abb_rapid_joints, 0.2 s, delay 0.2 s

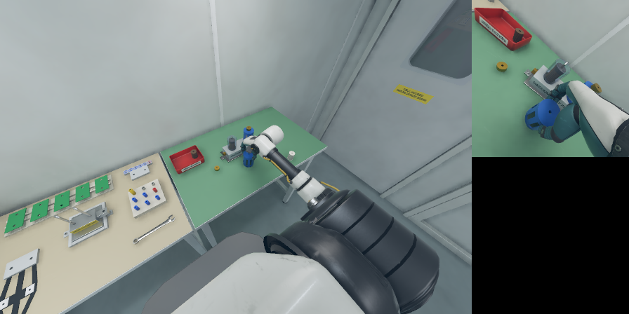R joints 2 38 103 36 -65 4, 460 -405 78, 0 0 -100, 100 7 0, 52, tips 15 13 124, 24 80 125, 6 81 125, -10 43 56, -22 42 51. Torso joints 453. Base. Head -34 50. Camera 55 -49 701, 53 -36 -77, -56 -83 0
MoveAbsJ [1.7,37.8,102.5,35.8,-64.6,4.3], vmax, fine, tool0;
g_MoveTo 52.1;
Set_thumb [14.5,13.3,124.2];
Set_index [23.6,80.3,125.5];
Set_middle [6.5,80.5,124.7];
Set_ring [-10.4,42.9,55.7];
Set_little [-22.1,41.7,50.7];
Set_torso [452.7];
Set_base [0.0,0.0,0.0];
Set_head [-34.2,50.1];

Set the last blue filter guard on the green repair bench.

MoveAbsJ [1.6,37.7,102.0,36.3,-64.1,3.4], vmax, fine, tool0;
g_MoveTo 60.6;
Set_thumb [14.1,8.3,124.4];
Set_index [23.9,86.0,125.6];
Set_middle [6.5,85.3,125.1];
Set_ring [-10.6,43.2,55.6];
Set_little [-21.5,41.9,51.4];
Set_base [0.0,0.1,0.0];
